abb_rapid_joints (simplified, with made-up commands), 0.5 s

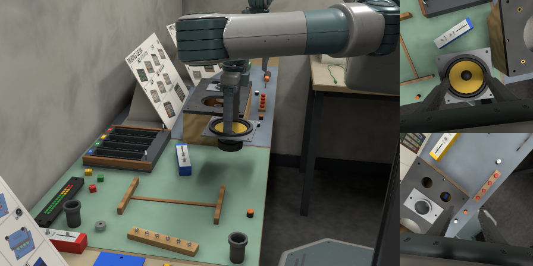R joints 107 52 -115 130 -90 75 126, 465 -250 964, 0 0 -100, -76 -65 0, 67. L joints 93 45 -105 135 82 -80 -84, 426 189 923, -1 0 -100, 9 -100 0, 95. Torso joints 726. Base. Camera 97 1354 1451, 31 -85 -42, -94 -35 1
T_ROB_R: MoveAbsJ [107.2,51.7,-114.9,130.4,-89.6,74.6,126.0], v10, fine, tool0;
T_ROB_R: g_MoveTo 66.5;
T_ROB_L: MoveAbsJ [92.6,44.9,-104.5,135.4,82.3,-79.9,-83.8], v10, fine, tool0;
T_ROB_L: g_MoveTo 94.8;
Set_torso [725.9];
Set_base [0.0,0.0,0.0];

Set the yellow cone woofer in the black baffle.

T_ROB_R: MoveAbsJ [107.1,51.7,-115.1,130.4,-89.8,74.3,126.0], v10, fine, tool0;
T_ROB_L: MoveAbsJ [100.4,33.7,-96.6,126.7,95.9,-84.2,-80.9], v300, fine, tool0;
T_ROB_L: g_MoveTo 104.8;
Set_torso [726.8];
Set_base [-0.2,0.1,0.0];
